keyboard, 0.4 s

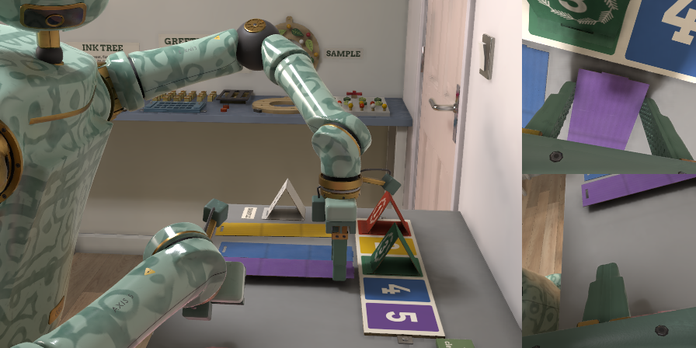R -70 439 889, 6 57 82, 100 1 -8, 0. L 128 480 1086, 1 100 0, -7 0 -100, 68. Base. Camera 1200, 0 29 96, 100 0 0

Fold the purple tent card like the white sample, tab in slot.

L> a3 s65 e1 x4
